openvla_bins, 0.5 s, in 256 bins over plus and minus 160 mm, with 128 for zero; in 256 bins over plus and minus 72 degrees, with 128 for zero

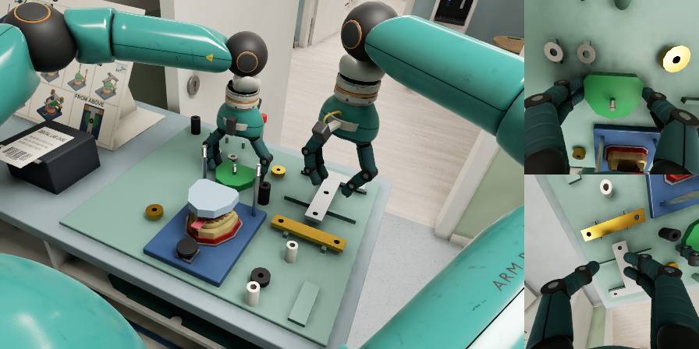R 117 10 604, -8 80 59, -77 -43 48, 34, tips 0 -26 145, 12 25 147, -12 25 147. L -52 -11 746, -11 79 60, 90 33 -27, 82, tips 0 52 145, 12 -47 147, -12 -49 147. Base. Camera 467, 8 -80 -60

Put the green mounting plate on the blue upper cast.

128 128 128 128 128 128 70 128 128 128 128 128 128 128 128 128 129 128 128 128 128 128 125 128 114 127 128 139 127 128 139 127 128 128 128
